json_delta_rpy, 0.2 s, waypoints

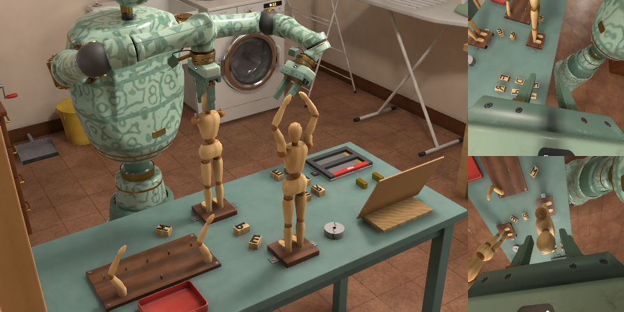R 456 -62 380, -1 1 -100, -95 31 1, 52. L 456 281 276, -15 -69 -71, -97 25 -3, 41. Base. Camera 1588 -1140 1049, -61 63 -48, 74 67 -4

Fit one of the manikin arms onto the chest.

{"right": {"position": {"x": -1.1, "y": -2.1, "z": 2.1}, "rotation": {"roll": -0.1, "pitch": -0.1, "yaw": 0.0}}, "left": {"position": {"x": -0.2, "y": -0.1, "z": 0.2}}, "base": {"forward": -0.1, "left": -0.1, "turn_left": 0.0}}
